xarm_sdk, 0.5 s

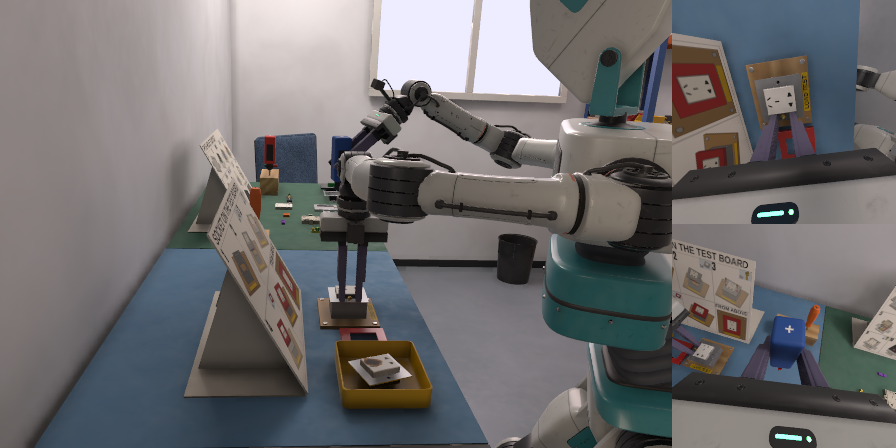R 630 -238 272, 61 41 -68, 56 -83 0, 42. L 498 36 61, 0 0 -100, -91 -40 0, 22. Base. Camera 190 1054 507, 31 -91 -27, -94 -33 4
right.set_servo_cartesian([630.4, -238.4, 272.0, -180.0, -47.4, 34.1])
right.set_gripper_position(277)
left.set_servo_cartesian([498.2, 36.3, 61.1, 180.0, 0.2, -66.2])
left.set_gripper_position(144)
base.move(0.0, 0.0, 0.0)

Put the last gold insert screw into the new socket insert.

right.set_servo_cartesian([629.8, -238.3, 272.9, -180.0, -47.5, 34.1])
right.set_gripper_position(211)
left.set_servo_cartesian([462.7, 103.9, 80.6, 180.2, 0.0, -56.9])
